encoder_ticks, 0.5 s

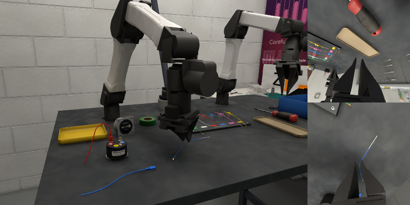R joints 8 29 88 63 86 66, 422 -196 34, -3 7 -100, 85 52 1, 14. L joints -3 6 100 62 61 -67, 398 269 115, 21 -47 -86, 92 38 1, 13. Camera 859 -524 252, -87 45 -22, 46 89 0
2138,2382,3052,2769,3023,2803,14,2018,2121,3184,2748,2744,1282,13

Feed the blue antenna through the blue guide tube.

2169,2342,3087,2749,3098,2887,14,2018,2121,3184,2748,2744,1282,13
